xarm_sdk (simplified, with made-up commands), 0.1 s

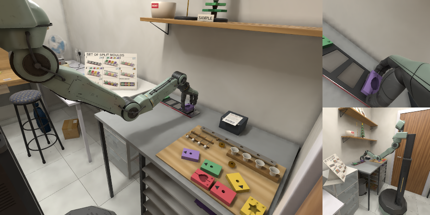R 846 -70 44, 4 -3 -100, 100 -4 4, 71, tips 20 11 149, 31 101 150, 8 101 150, -13 52 67. Base. Camera -36 -655 594, 64 60 -48, 70 -71 3
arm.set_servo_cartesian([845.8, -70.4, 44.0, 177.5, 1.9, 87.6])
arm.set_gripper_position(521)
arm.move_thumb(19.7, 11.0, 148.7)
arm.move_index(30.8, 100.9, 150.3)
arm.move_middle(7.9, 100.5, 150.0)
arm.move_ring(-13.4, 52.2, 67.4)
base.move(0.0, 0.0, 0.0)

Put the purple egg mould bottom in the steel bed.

arm.set_servo_cartesian([845.8, -70.4, 41.8, 177.5, 1.9, 88.1])
arm.set_gripper_position(411)
arm.move_thumb(19.9, 30.4, 147.7)
arm.move_index(30.3, 92.8, 150.0)
arm.move_middle(8.3, 89.4, 148.5)
arm.move_ring(-13.4, 52.3, 67.4)
